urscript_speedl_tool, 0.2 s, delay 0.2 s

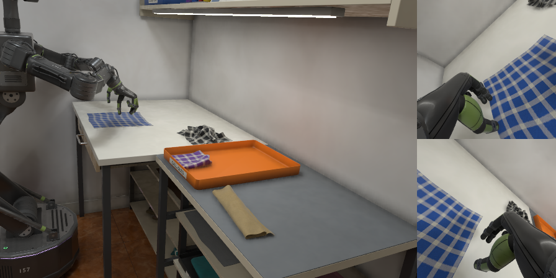R -364 437 1725, 3 100 0, 92 -3 40, 40, tips 12 2 124, 21 57 126, 4 57 125, -10 40 66, -21 39 60. L -478 440 1962, 2 100 1, -92 2 -40, 40, tips 12 -2 124, 21 -57 126, 4 -57 125, -10 -40 66, -21 -39 59. Base. Camera 1318, 2 30 95, 100 -7 0

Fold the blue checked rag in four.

speedl(in_tool([0.055, -0.021, 0.104, -0.04, -0.01, -0.04]), a=5) # right
rq_move(149) # right
set_thumb([0.000, 0.000, 0.000]) # right
set_index([0.000, 0.000, 0.000]) # right
set_middle([0.000, 0.000, 0.000]) # right
set_ring([0.000, 0.000, 0.000]) # right
set_little([0.000, 0.000, 0.000]) # right
speedl(in_tool([-0.031, 0.004, 0.102, 0.00, 0.00, -0.02]), a=5) # left
rq_move(146) # left
set_thumb([0.000, 0.000, 0.000]) # left
set_index([0.000, 0.000, 0.000]) # left
set_middle([0.000, 0.000, 0.000]) # left
set_ring([0.000, 0.000, 0.000]) # left
set_little([0.000, 0.000, 0.000]) # left
set_base([0.000, 0.000, 0.00])
